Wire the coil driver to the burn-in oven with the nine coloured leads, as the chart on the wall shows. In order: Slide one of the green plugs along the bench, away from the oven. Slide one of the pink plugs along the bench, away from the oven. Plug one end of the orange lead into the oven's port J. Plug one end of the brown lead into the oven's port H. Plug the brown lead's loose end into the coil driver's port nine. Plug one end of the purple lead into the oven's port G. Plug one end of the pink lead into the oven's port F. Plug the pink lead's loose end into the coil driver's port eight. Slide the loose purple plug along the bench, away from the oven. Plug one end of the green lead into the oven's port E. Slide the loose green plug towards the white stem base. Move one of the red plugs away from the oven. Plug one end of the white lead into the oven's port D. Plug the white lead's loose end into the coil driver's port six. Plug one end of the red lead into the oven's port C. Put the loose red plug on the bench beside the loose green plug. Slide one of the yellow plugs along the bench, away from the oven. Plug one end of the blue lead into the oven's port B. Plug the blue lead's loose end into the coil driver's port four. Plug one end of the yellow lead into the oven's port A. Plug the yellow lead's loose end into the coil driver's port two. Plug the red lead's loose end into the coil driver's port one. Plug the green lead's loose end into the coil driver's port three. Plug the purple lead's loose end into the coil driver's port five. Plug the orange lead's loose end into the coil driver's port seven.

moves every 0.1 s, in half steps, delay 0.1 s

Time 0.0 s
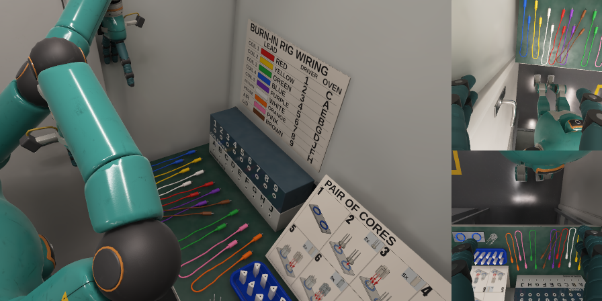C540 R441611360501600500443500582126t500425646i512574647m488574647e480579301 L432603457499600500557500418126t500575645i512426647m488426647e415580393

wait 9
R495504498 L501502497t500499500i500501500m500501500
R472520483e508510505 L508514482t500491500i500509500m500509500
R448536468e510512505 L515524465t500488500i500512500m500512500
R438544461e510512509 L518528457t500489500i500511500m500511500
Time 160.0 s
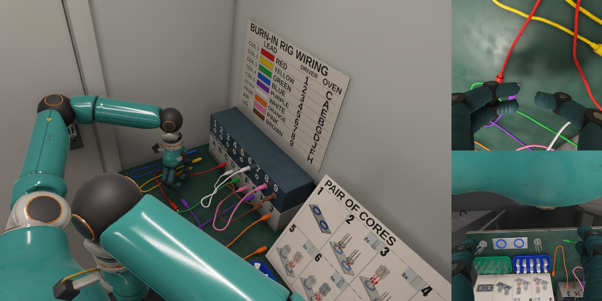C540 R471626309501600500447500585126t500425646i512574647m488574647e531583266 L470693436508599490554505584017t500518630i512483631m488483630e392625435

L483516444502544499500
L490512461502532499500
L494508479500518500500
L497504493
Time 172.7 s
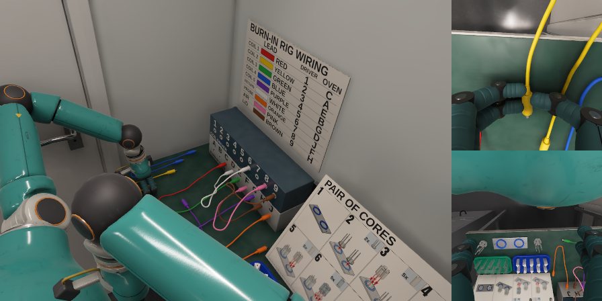C540 R471626309501600500447500585126t500425646i512574647m488574647e531583266 L443707444512599504448503585004t500512629i512492629m488490630e372613424

hold
L500500500
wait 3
Lt500485491i500511495m500514493
Lt500489493i500508496m500510494
Lt500497498i500500499m500502498
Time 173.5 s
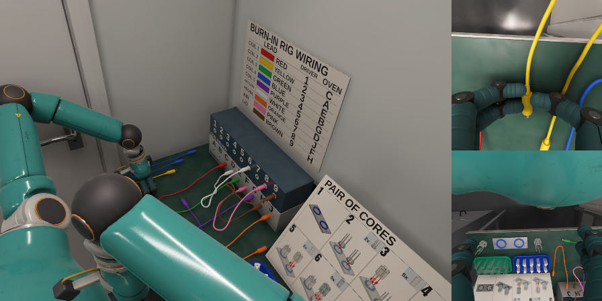C540 R471626309501600500447500585126t500425646i512574647m488574647e531583266 L442707443512599503448504585004t500512629i512492629m488490630e372613424

Lt500504501i500493501m500495500
Lt500506501i500492501m500493500
Lt500506501i500492502m500494500
Li500496501
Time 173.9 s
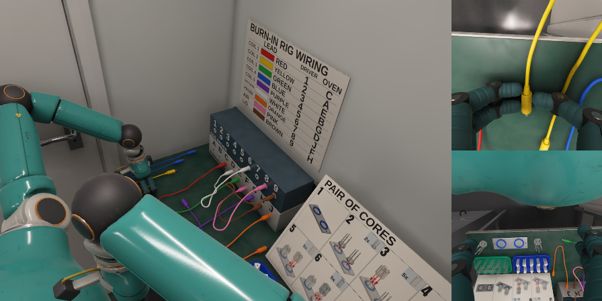C540 R471626309501600500447500585126t500425646i512574647m488574647e531583266 L443707443512599503448504585014t500516630i512485630m488485630e372613424

Lt500501500m500499500
hold
L501486502500498500500
L502468506500496500500
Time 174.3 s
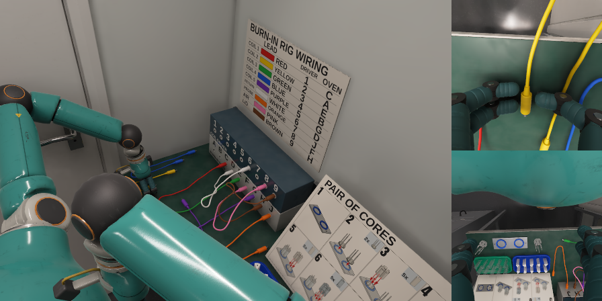C540 R471626309501600500447500585126t500425646i512574647m488574647e531583266 L443707443512599503448504585018t500518630i512483631m488483630e372613424

L515468529500482494500
L535480553498466490500
L549488574499456485500
L554490580500452483500
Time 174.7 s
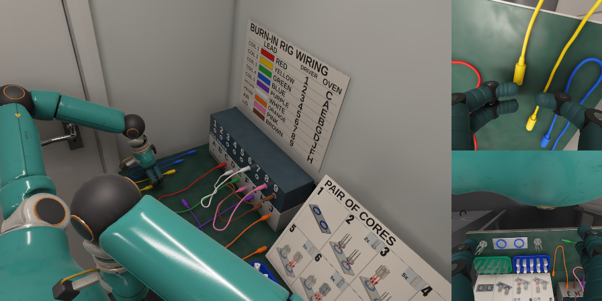C540 R471626309501600500447500585126t500425646i512574647m488574647e531583266 L448701452516599505434507575018t500518630i512483631m488483630e373613424

L554490582503450484500
L556490582504450483500
L556490582504448483500
L557490583507448485500
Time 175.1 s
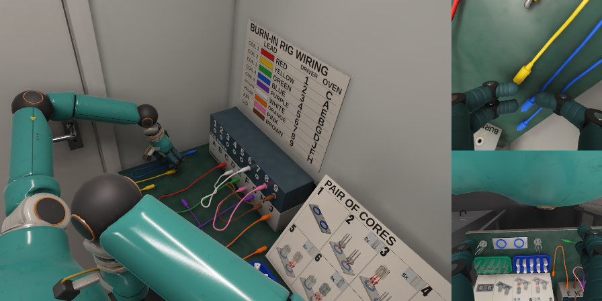C540 R471626309501600500447500585126t500425646i512574647m488574647e531583266 L460699470525596514412516545018t500518630i512483631m488483630e380620430

L554492580508450486500
L551490575508452488500
L541492559509460490500
L531494542508472493500
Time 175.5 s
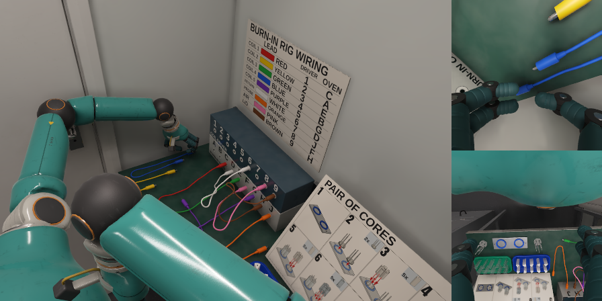C540 R471626309501600500447500585126t500425646i512574647m488574647e531583266 L472697487525593528403523511018t500518630i512483631m488483630e391629435

L515496524505484496500e521506505
L505498509e509496501
hold
hold
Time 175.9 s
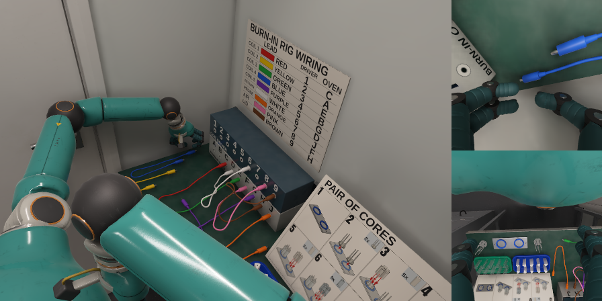C540 R471626309501600500447500585126t500425646i512574647m488574647e531583266 L475697492524591533403525502018t500518630i512483631m488483630e396631437

L500500500
hold
Le504488499
Le506480498
Le506480498
